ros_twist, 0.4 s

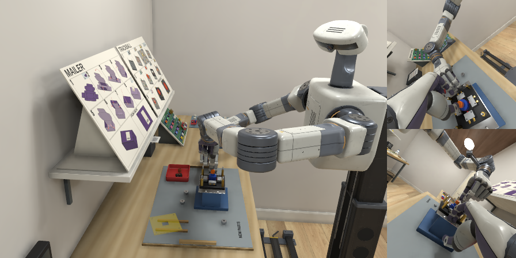R 470 -68 932, 0 59 -81, -1 81 59, 37, tips 15 21 125, 24 72 125, 7 73 125, -10 40 66, -21 39 60. L 473 5 1010, 0 5 -100, -1 100 5, 9, tips 15 -29 124, 16 -65 125, 7 -42 69, -10 -40 63, -21 -39 57. Base. Camera 471 1118 1579, 6 -93 -36, -100 -8 2

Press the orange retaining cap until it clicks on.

right_twist: {linear: {x: 0.000, y: 0.000, z: 0.000}, angular: {x: 0.00, y: 0.00, z: 0.00}}
right_gripper: {position: 0.022}
right_thumb: {thumb_x: 0.000, thumb_y: 0.000, thumb_z: 0.000}
right_index: {index_x: -0.003, index_y: 0.002, index_z: 0.002}
right_middle: {middle_x: -0.001, middle_y: -0.003, middle_z: 0.000}
right_ring: {ring_x: 0.000, ring_y: 0.000, ring_z: 0.000}
right_little: {little_x: 0.000, little_y: 0.000, little_z: 0.000}
left_twist: {linear: {x: 0.000, y: -0.011, z: -0.006}, angular: {x: 0.02, y: 0.00, z: 0.00}}
left_gripper: {position: 0.011}
left_thumb: {thumb_x: 0.000, thumb_y: 0.000, thumb_z: 0.000}
left_index: {index_x: 0.000, index_y: 0.000, index_z: 0.000}
left_middle: {middle_x: -0.002, middle_y: -0.001, middle_z: 0.007}
left_ring: {ring_x: 0.001, ring_y: 0.000, ring_z: 0.005}
left_little: {little_x: -0.001, little_y: 0.001, little_z: 0.002}
cmd_vel: {linear: {x: 0.000, y: 0.000}, angular: {z: 0.000}}
